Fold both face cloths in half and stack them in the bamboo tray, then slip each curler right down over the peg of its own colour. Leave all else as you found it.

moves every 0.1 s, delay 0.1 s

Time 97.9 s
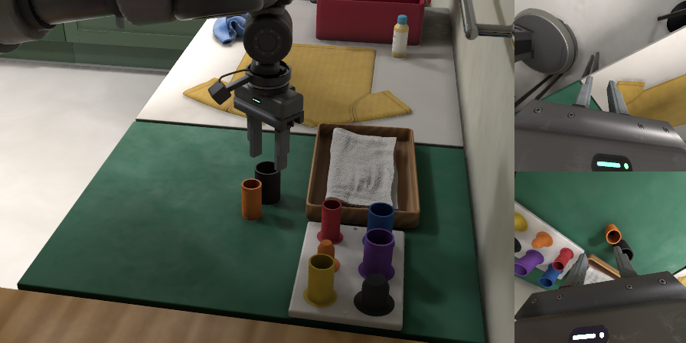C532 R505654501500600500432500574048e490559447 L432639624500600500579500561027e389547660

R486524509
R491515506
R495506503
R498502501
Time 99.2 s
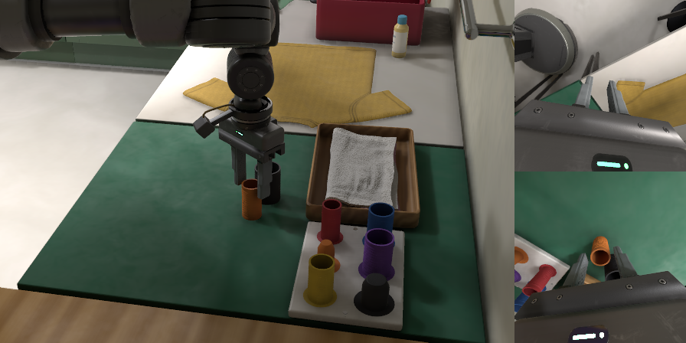C532 R499669505500600500432500574048e493570452 L432639624500600500579500561027e389547660

R500506500e500500503
R500503500e500499503
hold
hold
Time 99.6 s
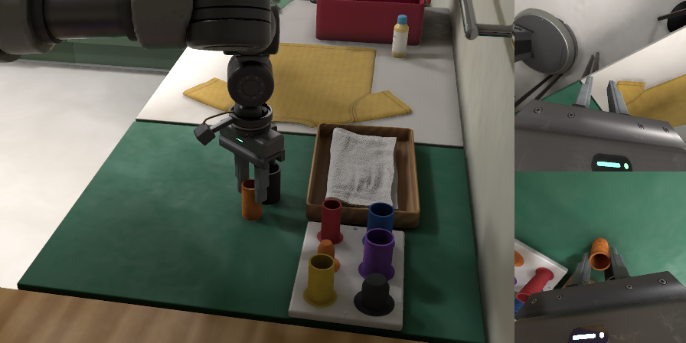C532 R499672505500600500432500574033e494571453 L432639624500600500579500561027e388548660

R500501500500500500494
hold
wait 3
R502497497
R505491493
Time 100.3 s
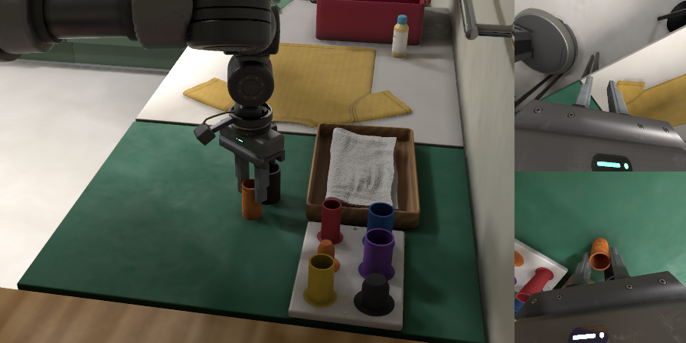C532 R499672505500600500432500574033e494571453 L432639624500600500579500561027e388548660

R510482487
R514474480
R519471473
R524471468
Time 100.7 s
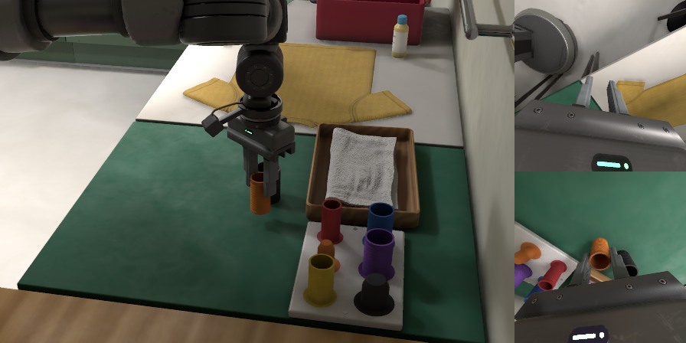C532 R504664499500600500432500574033e492567448 L432639624500600500579500561027e388548660

R528476464e490486473
R530483460e490490474
R530491459e491496477
R530497458e492500480
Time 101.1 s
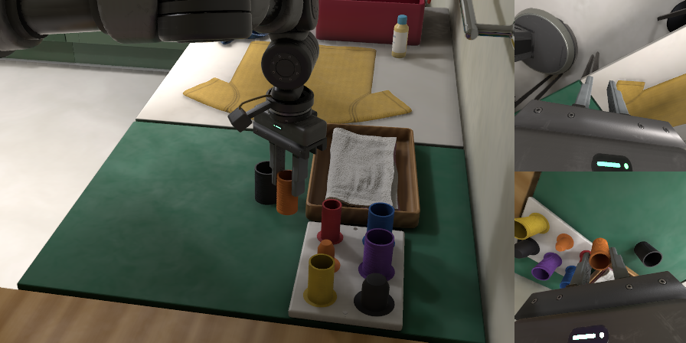C532 R515655484500600500432500574033e488562436 L432639624500600500579500561027e389547660

R528499462
R525500468
R517502477
R510504486
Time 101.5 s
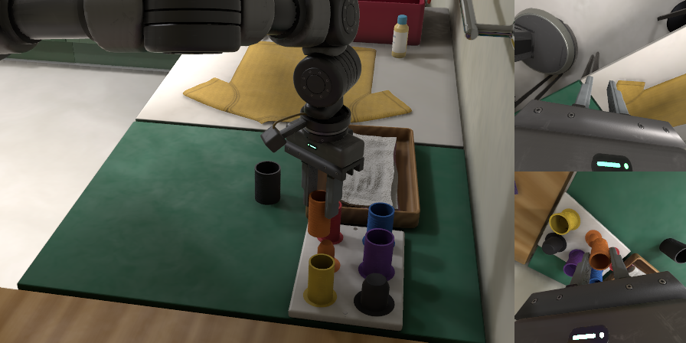C532 R526655469500600500432500574033e485563430 L432639624500600500579500561027e389547660

R504503494
hold
hold
hold
hold
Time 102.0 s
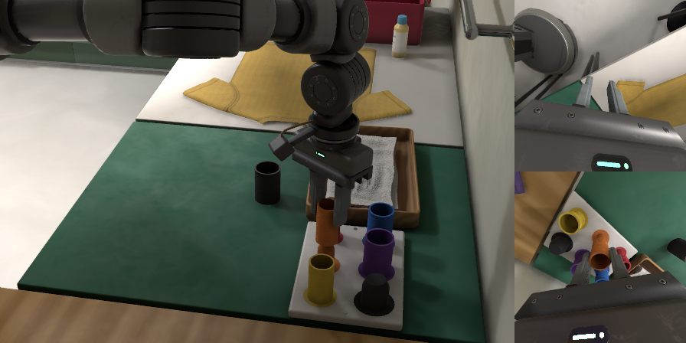C532 R528656466500600500432500574033e485563429 L432639624500600500579500561027e389547660

R500504501
R500509501
R500516501
R500520500
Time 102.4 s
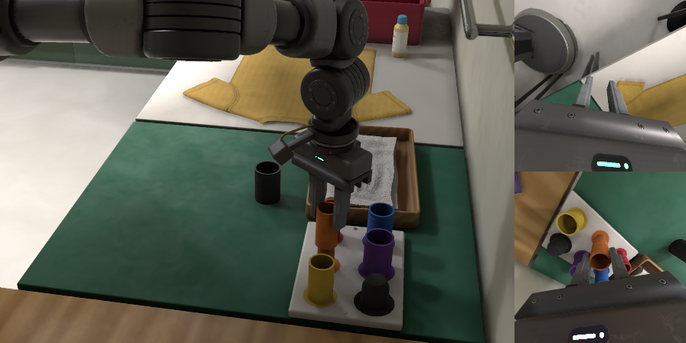C532 R528658467500600500433500574033e485564429 L432639624500600500579500561027e389547660

R500522500e502515500
R500520500e502517500
R500515500e502511502
R500510500
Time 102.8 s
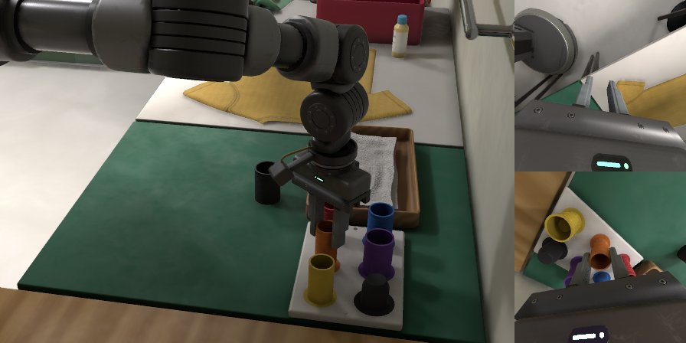C532 R528667467500600500432500574033e486570430 L432639624500600500579500561027e389547660

hold
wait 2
R500501500
hold
hold
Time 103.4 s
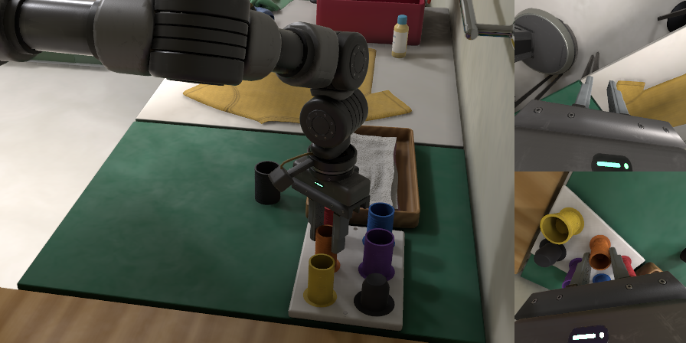C532 R528668467500600500432500574033e487571431 L432639624500600500579500561027e389547660

R500501500500500500512
R500500500
hold
R500499500
R500494500
